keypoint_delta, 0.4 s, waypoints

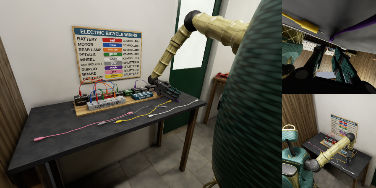R 288 355 893, 79 35 -51, 54 1 84, 30. Base. Camera 408, 1 37 93, 100 -3 0

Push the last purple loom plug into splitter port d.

R498506500505498506493498488 B500500500
